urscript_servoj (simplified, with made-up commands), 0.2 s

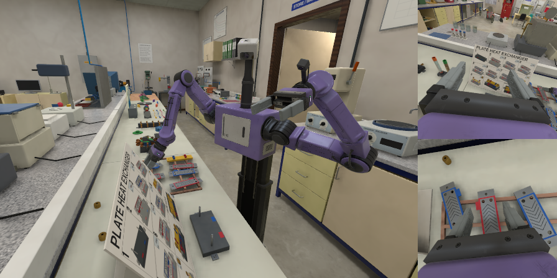R joints 145 10 9 122 51 29 122, 539 -257 1020, 58 -17 -80, -28 -96 0, 67. L joints 147 103 87 130 -65 -83 -137, 428 371 1411, 93 -18 -31, -20 -98 -4, 94. Torso joints 839. Base. Camera 887 649 1505, -62 -71 -33, -76 66 2
right: servoj([2.5324, 0.1806, 0.1547, 2.1281, 0.8985, 0.5128, 2.1348])
right: rq_move(73)
left: servoj([2.5623, 1.7961, 1.5180, 2.2697, -1.1406, -1.4416, -2.3889])
left: rq_move(0)
set_torso([0.839])
set_base([0.000, 0.000, 0.0000])

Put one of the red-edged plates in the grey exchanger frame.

right: servoj([2.4485, 0.2121, 0.1805, 2.1204, 0.7671, 0.5880, 2.2032])
set_base([0.000, 0.000, -0.0001])
